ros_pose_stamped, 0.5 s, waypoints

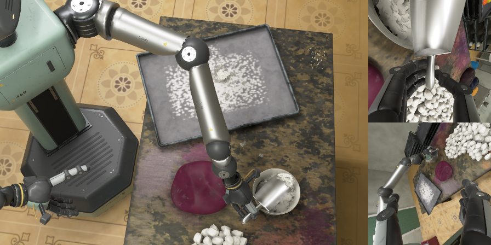R 496 -81 439, 28 78 -56, 19 -62 -76, 126, tips 0 -75 145, 23 74 147, 0 74 147, -23 74 147. L 794 319 113, 58 5 -82, 82 1 58, 13, tips 0 18 145, 23 -12 146, 0 -13 146, -23 -13 146. Camera 996 -52 1848, -31 21 -93, 61 80 -2
right_pose: {position: {x: 0.4958, y: -0.0809, z: 0.4393}, orientation: {x: -0.884, y: -0.025, z: -0.170, w: 0.435}}
right_gripper: {position: 0.1261}
right_thumb: {thumb_x: 0.0000, thumb_y: -0.0753, thumb_z: 0.1451}
right_index: {index_x: 0.0230, index_y: 0.0736, index_z: 0.1467}
right_middle: {middle_x: 0.0000, middle_y: 0.0736, middle_z: 0.1467}
right_ring: {ring_x: -0.0230, ring_y: 0.0737, ring_z: 0.1467}
left_pose: {position: {x: 0.7941, y: 0.3194, z: 0.1130}, orientation: {x: 0.665, y: 0.683, z: 0.229, w: 0.198}}
left_gripper: {position: 0.0133}
left_thumb: {thumb_x: 0.0000, thumb_y: 0.0176, thumb_z: 0.1447}
left_index: {index_x: 0.0230, index_y: -0.0121, index_z: 0.1461}
left_middle: {middle_x: 0.0000, middle_y: -0.0134, middle_z: 0.1462}
left_ring: {ring_x: -0.0230, ring_y: -0.0134, ring_z: 0.1459}

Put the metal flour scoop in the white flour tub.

right_pose: {position: {x: 0.4955, y: -0.0813, z: 0.4389}, orientation: {x: -0.883, y: -0.023, z: -0.170, w: 0.437}}
left_pose: {position: {x: 0.7938, y: 0.3155, z: 0.1195}, orientation: {x: 0.675, y: 0.671, z: 0.259, w: 0.165}}
left_gripper: {position: 0.0000}
left_thumb: {thumb_x: 0.0000, thumb_y: -0.0107, thumb_z: 0.1305}
left_index: {index_x: 0.0230, index_y: 0.0048, index_z: 0.1382}
left_middle: {middle_x: 0.0000, middle_y: 0.0026, middle_z: 0.1394}
left_ring: {ring_x: -0.0230, ring_y: 0.0045, ring_z: 0.1379}
